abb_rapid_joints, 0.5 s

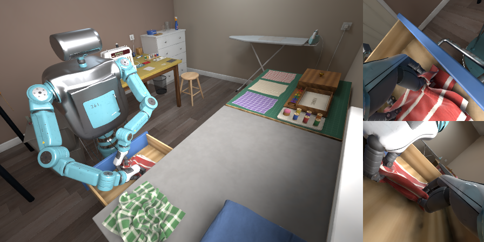R joints 49 24 -48 61 98 -63 -84, 522 -93 674, 0 29 -96, 3 96 29, 0, tips 18 46 120, 23 61 125, 5 60 124. L joints 58 1 -80 78 52 -70 -19, 393 -91 674, 1 29 -96, 3 96 29, 0, tips 10 -50 119, 21 -57 124, 2 -60 126. Torso joints 223. Base. Camera 1120 -372 1461, -55 60 -58, 77 63 -7
T_ROB_R: MoveAbsJ [49.1,23.8,-47.9,61.3,98.0,-62.6,-84.0], vmax, fine, tool0;
T_ROB_R: g_MoveTo 0.0;
T_ROB_R: Set_thumb [18.5,46.3,120.0];
T_ROB_R: Set_index [23.1,61.0,125.2];
T_ROB_R: Set_middle [5.4,59.9,124.5];
T_ROB_L: MoveAbsJ [58.1,0.5,-79.8,78.5,52.0,-69.7,-18.5], vmax, fine, tool0;
T_ROB_L: g_MoveTo 0.0;
T_ROB_L: Set_thumb [10.0,-49.8,119.4];
T_ROB_L: Set_index [20.8,-56.6,124.3];
T_ROB_L: Set_middle [2.0,-60.0,125.6];
Set_torso [223.1];
Set_base [0.0,0.0,0.0];

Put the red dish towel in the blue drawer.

T_ROB_R: MoveAbsJ [51.0,27.5,-48.5,64.3,96.2,-64.7,-80.4], vmax, fine, tool0;
T_ROB_R: Set_thumb [20.3,73.1,104.0];
T_ROB_R: Set_index [19.4,36.1,113.6];
T_ROB_R: Set_middle [4.9,47.5,118.4];
T_ROB_L: MoveAbsJ [61.0,-2.3,-81.3,75.1,55.8,-65.2,-18.1], vmax, fine, tool0;
T_ROB_L: Set_thumb [19.9,-76.1,103.4];
T_ROB_L: Set_index [20.0,-33.6,112.4];
T_ROB_L: Set_middle [4.8,-44.5,118.1];
Set_base [0.0,0.2,0.0];
